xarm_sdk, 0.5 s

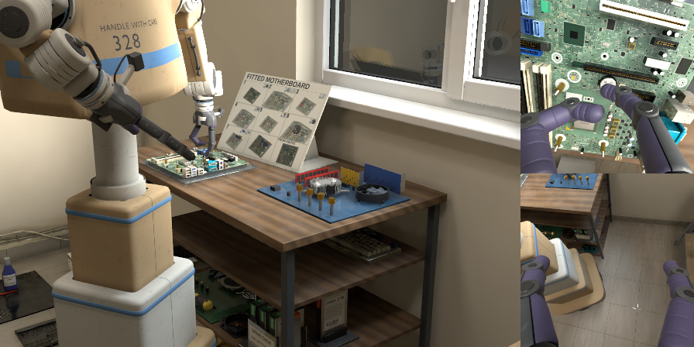R 323 -311 369, 19 74 -65, 93 -35 -12, 126, tips 0 -74 146, 0 74 147. L -133 664 44, 0 0 -100, 97 -25 0, 0, tips 0 0 147, 0 -11 108. Base. Camera 920 -1224 651, -39 87 -30, 91 41 -1
right.set_servo_cartesian([323.0, -311.0, 369.4, -169.6, -48.6, 61.7])
right.set_gripper_position(850)
right.move_thumb(0.0, -74.4, 146.1)
right.move_index(0.0, 73.6, 146.7)
left.set_servo_cartesian([-133.5, 663.9, 44.3, -180.0, -0.1, 75.3])
left.set_gripper_position(0)
left.move_thumb(0.0, 0.0, 146.7)
left.move_index(0.0, -11.3, 108.2)
base.move(0.0, 0.0, 0.0)

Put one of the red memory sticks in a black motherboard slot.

right.set_servo_cartesian([323.5, -311.5, 369.4, -169.6, -48.7, 61.6])
left.set_servo_cartesian([-133.1, 663.2, 66.0, -180.0, 0.0, 75.3])
left.move_thumb(0.0, -0.2, 146.1)
left.move_index(0.0, -11.5, 108.4)
